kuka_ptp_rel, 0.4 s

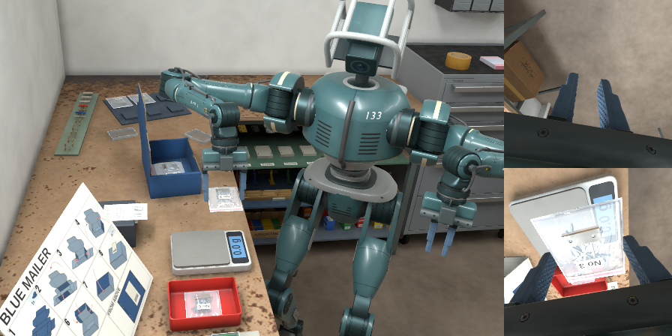R joints 107 67 -95 124 95 -82 25, 409 -239 161, 22 13 -97, -53 85 -1, 81. L joints 103 71 -88 123 92 -93 52, 402 290 172, 21 0 -98, 1 100 0, 24. Torso joints 316. Base. Camera 1479 219 913, -82 -30 -50, -37 93 6

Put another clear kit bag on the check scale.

R: PTP_REL {A1 -6.25, A2 -2.81, A3 -1.47, A4 -11.88, A5 -3.44, A6 5.05, A7 -9.76}
R: GRIP(77.5)
L: PTP_REL {A1 0.04, A2 0.12, A3 0.04, A4 0.13, A5 0.03, A6 -0.01, A7 0.01}
